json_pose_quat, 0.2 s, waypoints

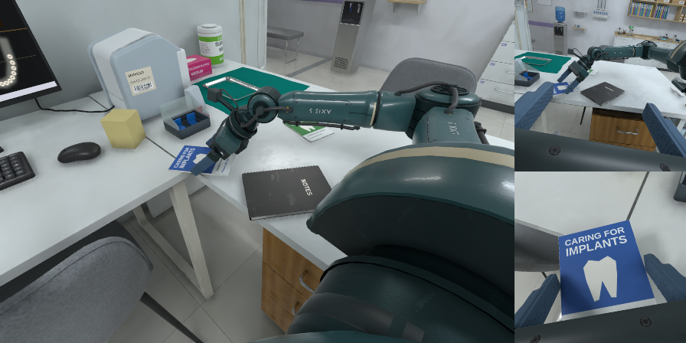R 511 -335 858, 60 39 -70, 55 -84 0, 104. L 341 63 1054, 5 -100 -7, -99 -4 -11, 110. Camera 87 -63 1215, 52 -57 -64, -74 -67 0
{"right": {"position": [0.511, -0.335, 0.858], "rotation": [0.111, -0.882, -0.263, -0.374], "gripper": 0.104}, "left": {"position": [0.341, 0.063, 1.054], "rotation": [0.443, 0.500, -0.534, 0.519], "gripper": 0.110}}

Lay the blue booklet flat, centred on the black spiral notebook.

{"right": {"position": [0.463, -0.362, 0.857], "rotation": [0.126, -0.871, -0.305, -0.365], "gripper": 0.094}}
